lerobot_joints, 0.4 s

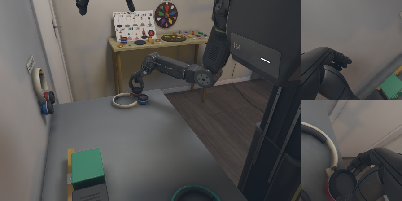R joints -4 12 51 88 -164 58 172, 334 -580 46, 0 1 -100, 73 -68 0, 46, tips 13 9 105, 21 67 106, 5 67 106, -8 34 55, -18 33 50. L joints 142 13 -114 102 101 -68 84, 473 -30 528, 0 0 -100, -100 0 0, 81, tips 13 10 103, 18 -89 104, 3 -90 105, -11 -90 102, -24 -88 86. Torso joints 862. Base. Camera 495 452 587, -20 -84 -51, -97 23 0
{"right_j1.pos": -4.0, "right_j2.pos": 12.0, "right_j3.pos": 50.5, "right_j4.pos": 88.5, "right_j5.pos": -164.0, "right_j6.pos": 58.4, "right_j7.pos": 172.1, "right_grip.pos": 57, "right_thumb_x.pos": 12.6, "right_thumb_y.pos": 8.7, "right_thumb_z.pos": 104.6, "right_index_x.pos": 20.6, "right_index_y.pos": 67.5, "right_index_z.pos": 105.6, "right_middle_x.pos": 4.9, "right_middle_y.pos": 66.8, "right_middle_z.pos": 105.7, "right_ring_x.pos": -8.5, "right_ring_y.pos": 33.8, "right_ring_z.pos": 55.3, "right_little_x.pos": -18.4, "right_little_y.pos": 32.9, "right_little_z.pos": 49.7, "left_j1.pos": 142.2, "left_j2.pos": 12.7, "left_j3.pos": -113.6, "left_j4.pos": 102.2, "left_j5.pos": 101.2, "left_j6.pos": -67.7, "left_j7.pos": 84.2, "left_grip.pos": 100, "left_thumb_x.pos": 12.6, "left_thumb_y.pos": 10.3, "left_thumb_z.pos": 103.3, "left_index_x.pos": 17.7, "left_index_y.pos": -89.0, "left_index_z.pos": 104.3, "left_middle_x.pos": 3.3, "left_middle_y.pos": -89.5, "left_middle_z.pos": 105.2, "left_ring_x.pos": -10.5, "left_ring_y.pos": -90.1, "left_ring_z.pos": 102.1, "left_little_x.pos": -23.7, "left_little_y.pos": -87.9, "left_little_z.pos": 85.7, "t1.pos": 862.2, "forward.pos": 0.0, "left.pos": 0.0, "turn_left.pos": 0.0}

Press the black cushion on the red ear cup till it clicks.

{"right_j1.pos": -3.8, "right_j2.pos": 12.1, "right_j3.pos": 50.5, "right_j4.pos": 86.8, "right_j5.pos": -163.9, "right_j6.pos": 57.1, "right_j7.pos": 171.7, "right_grip.pos": 40, "right_thumb_x.pos": 13.7, "right_thumb_y.pos": 17.9, "right_thumb_z.pos": 103.6, "right_index_x.pos": 20.0, "right_index_y.pos": 64.9, "right_index_z.pos": 104.4, "right_middle_x.pos": 5.3, "right_middle_y.pos": 65.3, "right_middle_z.pos": 104.5, "right_ring_x.pos": -8.5, "right_ring_y.pos": 33.8, "right_ring_z.pos": 53.3, "right_little_x.pos": -17.3, "right_little_y.pos": 32.9, "right_little_z.pos": 47.7, "left_j1.pos": 142.1, "left_j2.pos": 12.6, "left_j3.pos": -113.6, "left_j4.pos": 102.0, "left_j5.pos": 101.2, "left_j6.pos": -67.8, "left_j7.pos": 84.2, "left_grip.pos": 100, "left_thumb_x.pos": 12.6, "left_thumb_y.pos": 10.3, "left_thumb_z.pos": 103.3, "left_index_x.pos": 17.7, "left_index_y.pos": -89.0, "left_index_z.pos": 104.3, "left_middle_x.pos": 3.3, "left_middle_y.pos": -89.5, "left_middle_z.pos": 105.2, "left_ring_x.pos": -10.5, "left_ring_y.pos": -90.1, "left_ring_z.pos": 102.1, "left_little_x.pos": -23.7, "left_little_y.pos": -87.9, "left_little_z.pos": 85.7, "t1.pos": 862.1, "forward.pos": 0.0, "left.pos": -0.1, "turn_left.pos": 0.0}
